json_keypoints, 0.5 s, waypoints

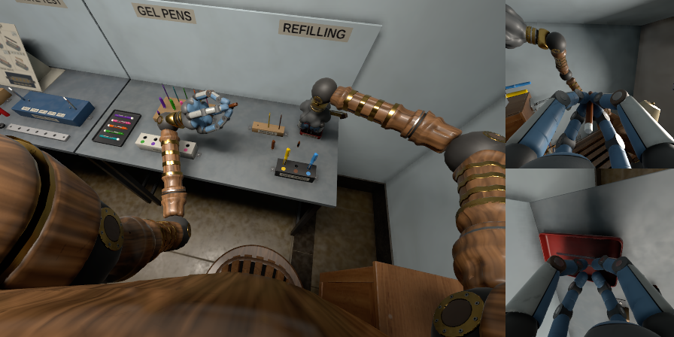R 789 -108 37, 34 -4 -94, -59 77 -24, 18, tips 0 -19 179, 19 0 179, 0 19 179, -19 0 179. L 560 203 292, 1 -89 46, 64 36 68, 6, tips 0 13 178, 13 0 179, 0 -12 179, -13 0 178. Camera 101 14 772, 47 10 -88, 22 -98 0
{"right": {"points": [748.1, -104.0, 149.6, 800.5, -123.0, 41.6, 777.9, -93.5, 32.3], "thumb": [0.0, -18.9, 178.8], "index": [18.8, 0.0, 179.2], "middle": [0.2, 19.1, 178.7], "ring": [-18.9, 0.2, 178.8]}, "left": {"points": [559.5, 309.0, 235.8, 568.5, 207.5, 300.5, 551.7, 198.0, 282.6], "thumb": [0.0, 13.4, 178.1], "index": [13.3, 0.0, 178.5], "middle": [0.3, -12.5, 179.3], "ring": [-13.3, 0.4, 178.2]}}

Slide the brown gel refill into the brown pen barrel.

{"right": {"points": [742.9, -83.6, 230.0, 789.1, -101.6, 119.1, 765.5, -72.0, 111.2], "thumb": [0.0, -19.0, 178.8], "index": [19.0, 0.1, 179.2], "middle": [0.0, 19.3, 178.7], "ring": [-18.4, 0.0, 178.7]}, "left": {"points": [559.2, 308.6, 236.0, 566.3, 205.9, 298.6, 553.5, 198.7, 285.0], "thumb": [-1.0, 6.1, 174.1], "index": [3.3, 0.0, 172.5], "middle": [-0.7, -1.5, 172.3], "ring": [-1.6, 0.4, 171.5]}}
